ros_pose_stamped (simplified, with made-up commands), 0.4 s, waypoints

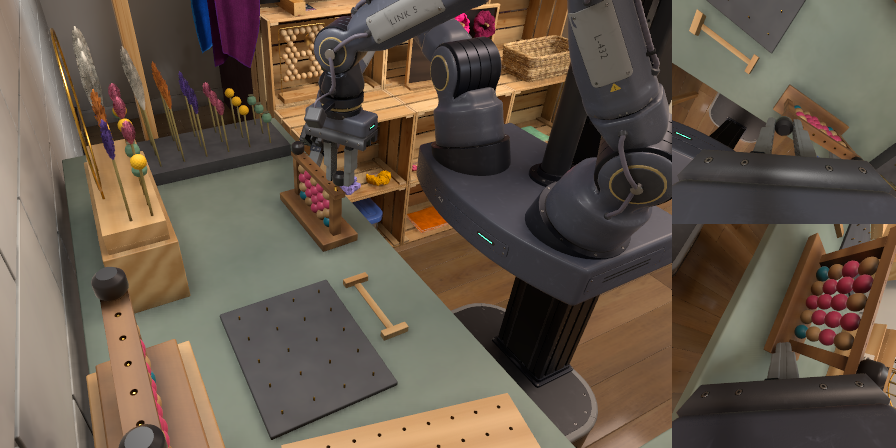R 376 -275 35, 55 46 -70, 53 45 71, 0. L 394 -92 152, 0 0 -100, 53 -85 0, 24. Base. Camera 737 580 612, -36 -72 -60, -90 44 1
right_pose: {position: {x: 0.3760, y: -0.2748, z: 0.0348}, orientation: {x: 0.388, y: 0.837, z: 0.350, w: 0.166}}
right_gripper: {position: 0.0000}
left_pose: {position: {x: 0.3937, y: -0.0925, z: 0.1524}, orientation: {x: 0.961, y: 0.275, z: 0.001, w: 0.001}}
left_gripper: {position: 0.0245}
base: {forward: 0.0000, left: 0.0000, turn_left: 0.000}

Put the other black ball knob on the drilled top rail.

right_pose: {position: {x: 0.3768, y: -0.2748, z: 0.0309}, orientation: {x: 0.390, y: 0.838, z: 0.347, w: 0.160}}
left_pose: {position: {x: 0.3956, y: -0.1023, z: 0.1524}, orientation: {x: 0.909, y: 0.417, z: 0.000, w: -0.001}}
left_gripper: {position: 0.0149}
base: {forward: -0.0003, left: 0.0004, turn_left: 0.000}
